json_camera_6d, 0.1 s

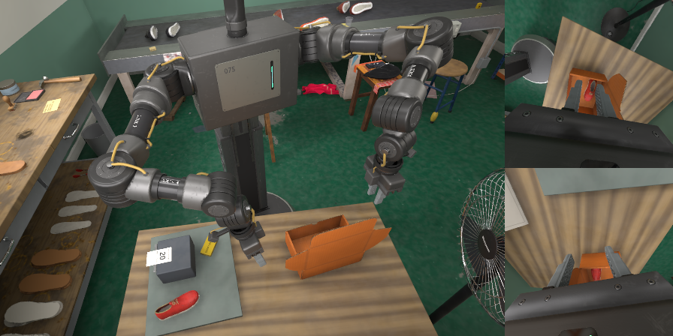R 16 250 828, 31 69 65, -32 -57 76, 58. L 363 82 832, 8 69 72, 26 68 -68, 26. Base. Camera 919, -8 -69 -72
{"right": {"position": [0.016, 0.250, 0.828], "rotation": [-0.895, 0.444, -0.040, -0.317, -0.572, 0.756], "gripper": 0.058}, "left": {"position": [0.363, 0.082, 0.832], "rotation": [0.962, -0.242, 0.125, 0.260, 0.682, -0.684], "gripper": 0.026}, "base": [0.000, 0.000, 0.000]}

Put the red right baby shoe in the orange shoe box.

{"right": {"position": [-0.048, 0.269, 0.816], "rotation": [-0.887, 0.458, -0.055, -0.348, -0.587, 0.731], "gripper": 0.058}, "left": {"position": [0.363, 0.081, 0.832], "rotation": [0.962, -0.242, 0.125, 0.260, 0.682, -0.684], "gripper": 0.026}, "base": [0.000, 0.000, 0.000]}
